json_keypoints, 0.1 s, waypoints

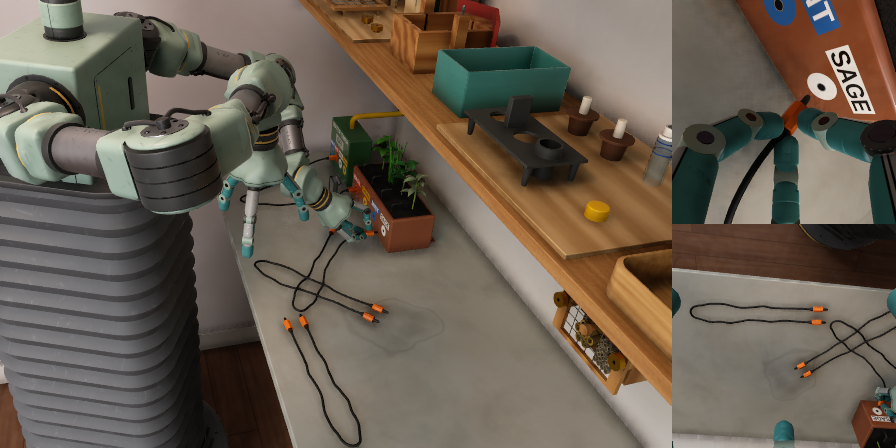R 385 -122 1151, 0 0 -100, 0 100 0, 142, tips 0 -82 147, 71 41 147, -71 41 147. L 551 327 850, 66 30 -69, 63 28 72, 10, tips 0 19 146, 10 -3 145, -9 -3 145. Base. Camera 582 -1016 1765, -6 83 -56, 99 12 7
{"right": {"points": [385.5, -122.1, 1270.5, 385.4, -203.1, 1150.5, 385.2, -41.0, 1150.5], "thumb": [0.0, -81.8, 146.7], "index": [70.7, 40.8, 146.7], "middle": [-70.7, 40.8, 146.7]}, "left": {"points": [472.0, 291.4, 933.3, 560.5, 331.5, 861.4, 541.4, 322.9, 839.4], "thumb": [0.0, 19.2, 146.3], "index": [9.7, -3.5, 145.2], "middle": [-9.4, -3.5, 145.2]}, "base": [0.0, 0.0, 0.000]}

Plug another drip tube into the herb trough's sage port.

{"right": {"points": [386.2, -123.1, 1270.1, 386.0, -204.0, 1150.1, 385.9, -41.9, 1150.2]}, "left": {"points": [476.2, 292.1, 934.2, 561.3, 331.1, 858.5, 548.7, 325.4, 844.0], "index": [-0.2, -2.4, 140.6], "middle": [-0.2, -2.5, 140.5]}, "base": [0.2, 0.1, -0.001]}
